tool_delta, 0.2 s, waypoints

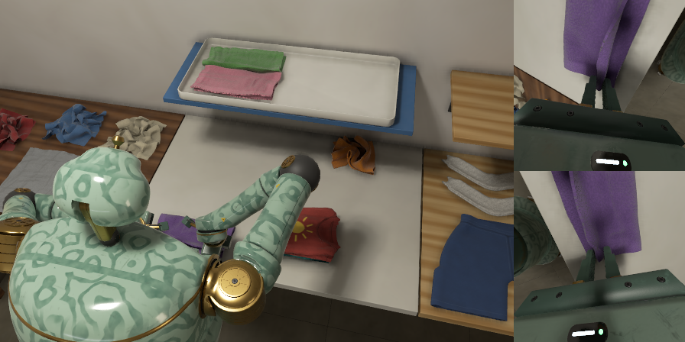R -165 1186 762, -3 94 33, 27 -31 91, 18. L -373 1186 811, 10 89 44, -21 45 -87, 13. Base. Camera 1217, -3 74 67, 100 4 0

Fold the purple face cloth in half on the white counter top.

R500492497507497500504 L500507496488500500510 B499500500
